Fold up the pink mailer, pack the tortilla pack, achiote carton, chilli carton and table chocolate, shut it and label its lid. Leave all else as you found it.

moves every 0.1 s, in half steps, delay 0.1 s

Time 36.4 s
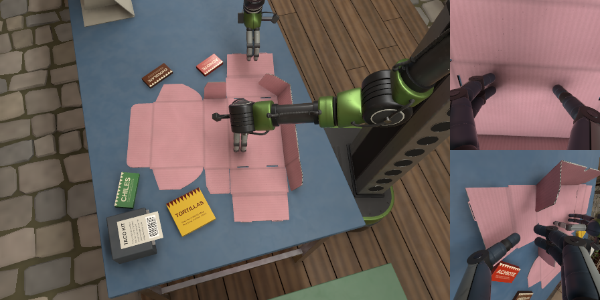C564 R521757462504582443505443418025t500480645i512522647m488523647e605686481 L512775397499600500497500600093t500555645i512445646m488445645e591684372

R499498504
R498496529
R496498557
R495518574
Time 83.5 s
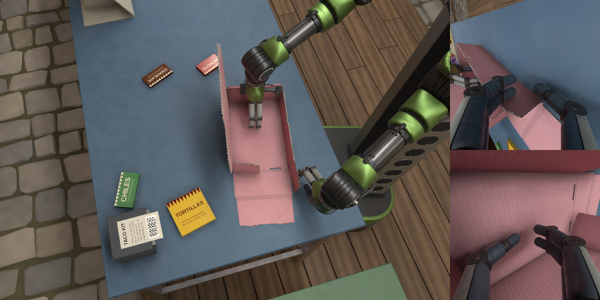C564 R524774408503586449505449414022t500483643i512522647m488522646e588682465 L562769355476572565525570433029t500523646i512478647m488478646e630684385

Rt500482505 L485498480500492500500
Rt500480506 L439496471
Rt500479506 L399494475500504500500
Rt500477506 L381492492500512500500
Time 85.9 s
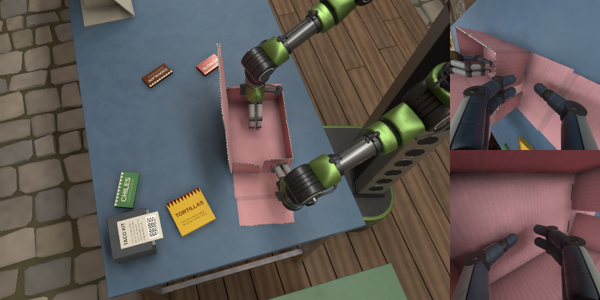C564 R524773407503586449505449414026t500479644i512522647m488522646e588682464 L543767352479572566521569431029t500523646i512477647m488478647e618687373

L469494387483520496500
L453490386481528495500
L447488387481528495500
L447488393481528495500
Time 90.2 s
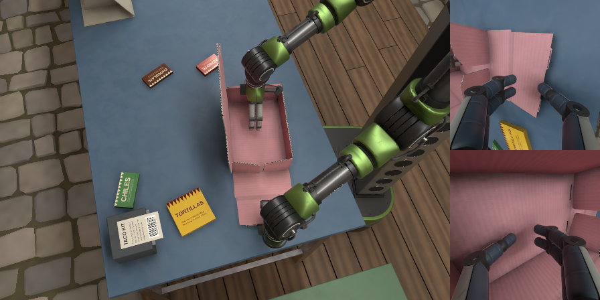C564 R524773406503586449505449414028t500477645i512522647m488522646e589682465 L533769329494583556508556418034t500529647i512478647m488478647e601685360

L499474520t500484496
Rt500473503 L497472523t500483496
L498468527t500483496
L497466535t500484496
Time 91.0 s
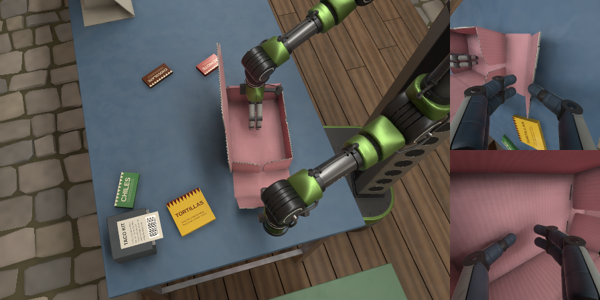C564 R524773407503586449505449414028t500477645i512522647m488522646e588682465 L532757336494583556508556418016t500511641i512478647m488478647e605686365

L498492527t500504502
Lt500508503
Lt500510503
Lt500509502
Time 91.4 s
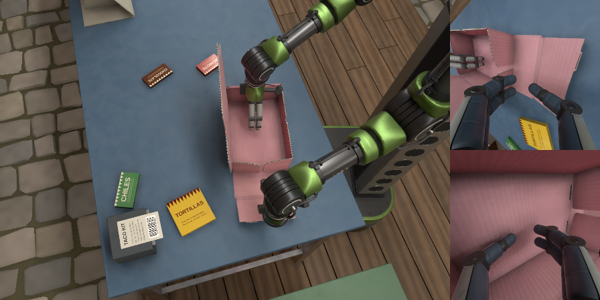C564 R524773407503586449505449414028t500477645i512522647m488522646e588682465 L532756339495582557508557418023t500518644i512478647m488478647e606686366

hold
Rt500473504
hold
hold
L500500500
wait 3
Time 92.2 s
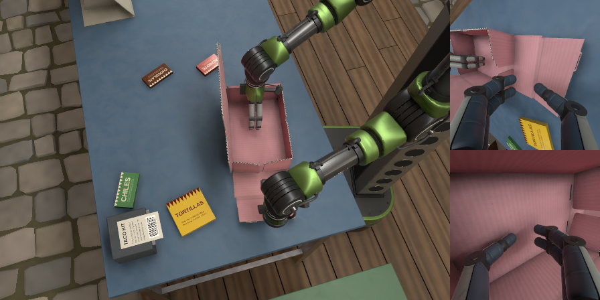C564 R524773407503586449505449414028t500478645i512522647m488522646e588682464 L532756339495582557508558419028t500523645i512478647m488478647e606686365

L498496472
L500498443
L501516425
L503542425
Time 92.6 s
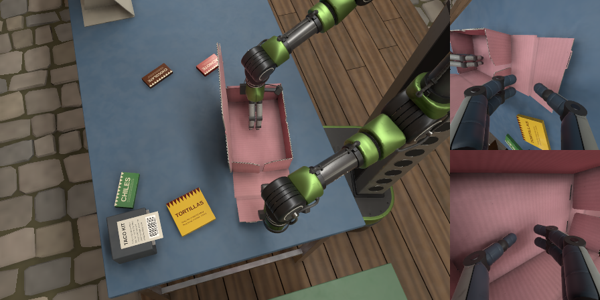C564 R524773407503586449505449414028t500478645i512522647m488522646e588682464 L532756333494582557508558419028t500523645i512478647m488478647e604686363

Rt500472503 L504574443
L501590464
L500580486
L499556506
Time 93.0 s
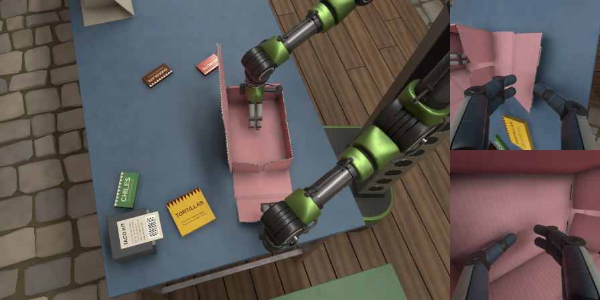C564 R524773407503586449505449414028t500478645i512522647m488522646e588682465 L533768325495581558508558419028t500523645i512478647m488478647e598684357

L497528535
L495510559
L496500553
L497498535
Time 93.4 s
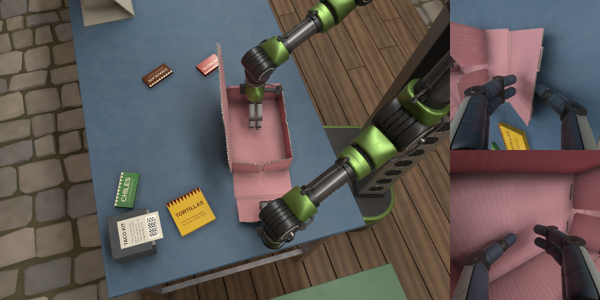C564 R524773407503586449505449414028t500478645i512522647m488522646e588682464 L532772331495582557508557418028t500523645i512478647m488478647e600685360

L498498514
hold
Rt500471503
hold
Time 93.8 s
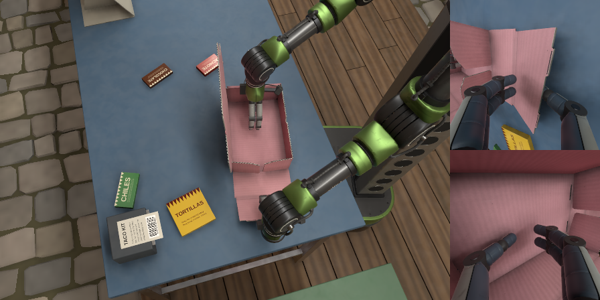C564 R524773407503586449505449414028t500478645i512522647m488522646e588682464 L532771333495582557508557419028t500523645i512478647m488478647e600685361

Lt500496500i500504500m500505500
Lt500495500i500505500m500506500
Lt500495500i500505500m500506500
Lt500495500i500505500m500506500
Lt500495500i500505500m500506500
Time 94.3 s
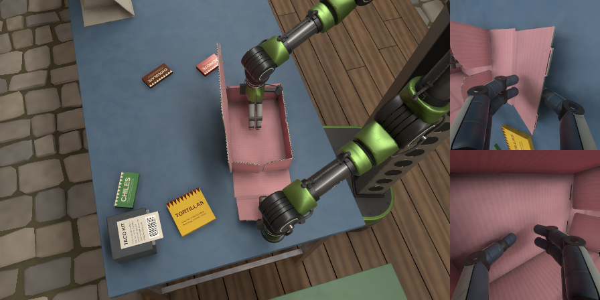C564 R524773407503586449505449414028t500478645i512522647m488522646e588682464 L532771333495582557508558419019t500519646i512483647m488484647e600685361

Lt500495500i500505500m500506500
Lt500495500i500505500m500506500
Lt500499500i500505500m500506500
Lt500501500i500505500m500506500
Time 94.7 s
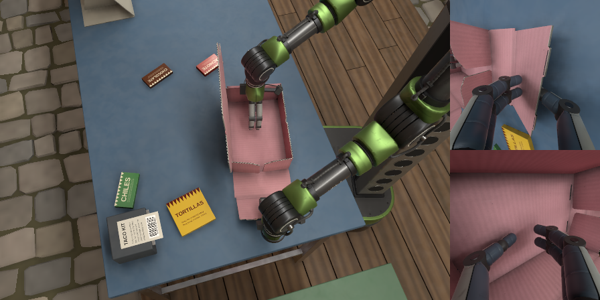C564 R524773407503586449505449414028t500478645i512522647m488522646e588682464 L532771333495582557508558419007t500514646i512488647m488491647e600685361

Li500505500m500502500
Rt500470503 Li500506500m500501499
Lt500490496i500505497m500508496
Lt500481491i500510494m500514493
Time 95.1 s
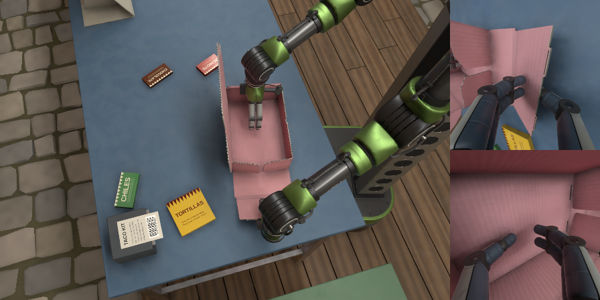C564 R524773407503586449505449414028t500478645i512522647m488522646e588682464 L532771333495582557508558419005t500515646i512494647m488493647e600685361

L498500500t500476488i500515491m500518491
Lm500519491
L498500500502502500500t500481490i500516492
L498500500
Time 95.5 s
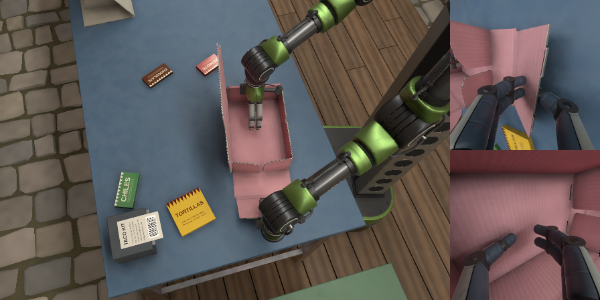C564 R524773407503586449505449414028t500478645i512522647m488522646e588682464 L532771334494582558507558419000t500510644i512494646m488494647e600685361

L498498502504500499500
L499498504504500499500
L499496504508500501500
L499494504508500501500
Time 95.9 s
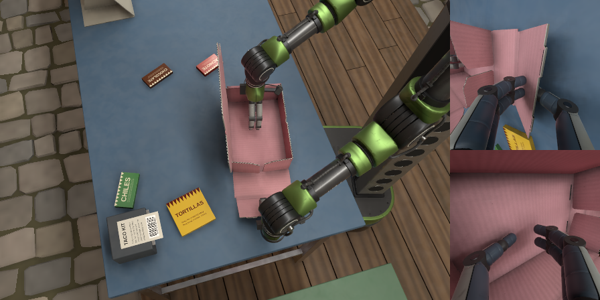C564 R524773407503586449505449414028t500477645i512522647m488522646e588682464 L532771334495580560507560420000t500510644i512494646m488494646e600685360

L497480509
L498462514500500500500
L498444525490500498500
Rt500469503 L495430535481500497500
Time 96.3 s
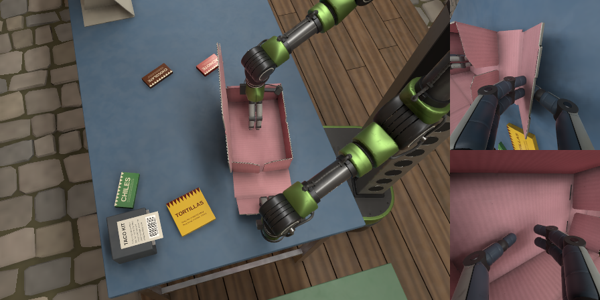C564 R524773407503586449505449414028t500477645i512522647m488522646e588682465 L532767335494579562507562422000t500510643i512494646m488495647e602685362

L494418555473500496500
L493412574467500497500
L492422582465500497500t500484493m500519490
Rt500469502 L492438582469500497500
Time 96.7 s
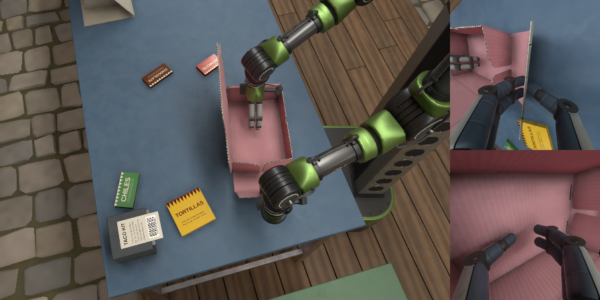C564 R524773407503586449505449414028t500477645i512522647m488522646e588682464 L531755344496587549508549413000t500508643i512494646m488495647e610687369

L492452580473500498500
L491462576477500497500
L494476555t500486494i500517491m500520489
Rt500470503 L497488533492500499500
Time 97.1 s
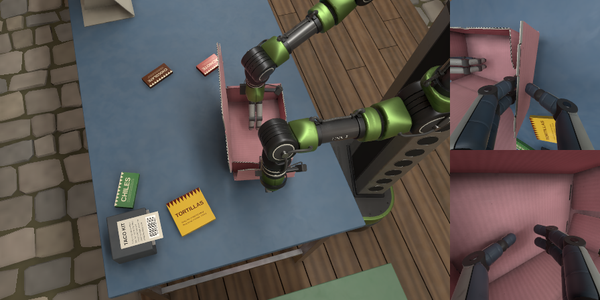C564 R524773406503586449505449414029t500477645i512522647m488522646e588682464 L530747356497594534508535407000t500508642i512494646m488495647e615687370

hold
Rt500471503
L498500502
hold
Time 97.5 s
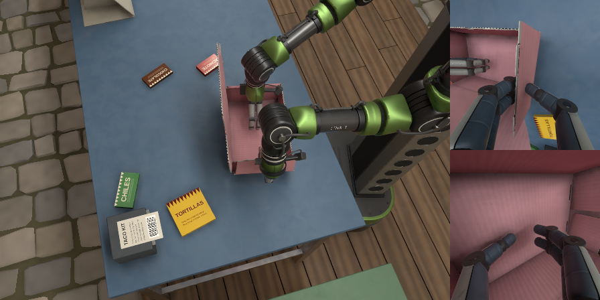C564 R524773406503586449505449414029t500477645i512522647m488522646e588682464 L530746358497595532508532406000t500508642i512494646m488495647e615687370

L499502496504500499500t500490496i500513493m500516492
L500512476510500500500t500497499i500505498m500505498
Rt500472503 L502524449520500501500t500501500i500499500m500499500
L505538428531500501500t500502500i500498500m500498500
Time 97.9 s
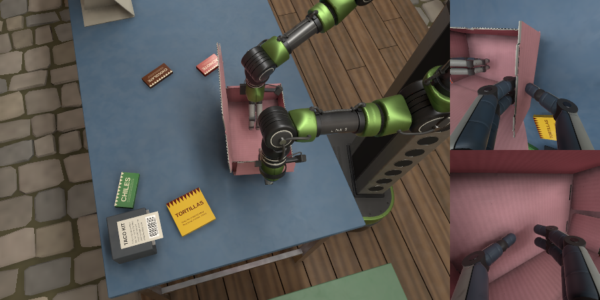C564 R524773406503586449505449414029t500477645i512522647m488522646e588682464 L530747355497593536508537407000t500509643i512493647m488493648e614687370

L507542422537500503500t500503500i500497499m500497499
L507524424539500504500t500504500i500496499m500496499
L505496428539500504500t500515502i500487500m500485499
Rt500473503 L503466429537500505500t500516502
